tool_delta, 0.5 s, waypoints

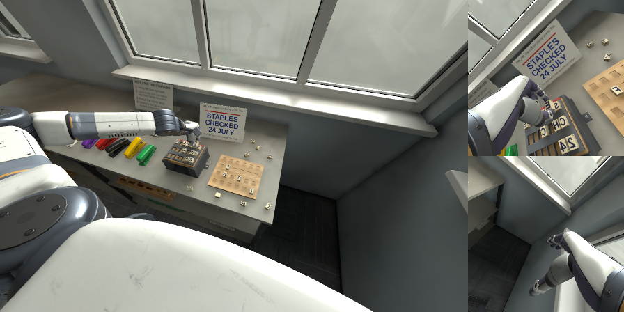R 548 370 23, 0 100 0, 38 0 93, 96, tips 15 -12 123, 21 106 124, 4 106 125, -13 107 122, -28 104 102. L -176 535 485, 0 100 0, -31 1 -95, 8, tips 15 -30 124, 15 -63 125, 7 -44 67, -10 -41 59, -21 -40 54. Base. Head 22 53. Camera 675, 0 80 60, 100 0 0

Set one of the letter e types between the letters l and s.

R500500500500500500500 L409495508500499500492t501493499i501506499m500500500r500500500l500500500 B500500500
